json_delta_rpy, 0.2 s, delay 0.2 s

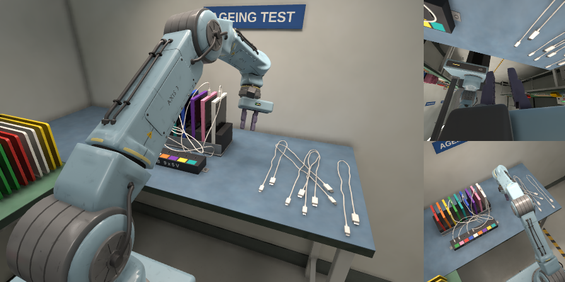R 610 -76 972, -49 -2 -87, 42 -88 -22, 22. Camera -77 -248 1271, 82 34 -45, 38 -92 0

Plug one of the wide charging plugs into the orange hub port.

{"arm": {"position": {"x": 3.8, "y": -35.0, "z": -34.2}, "rotation": {"roll": -6.5, "pitch": 5.1, "yaw": -6.6}, "grip": 0.31}}
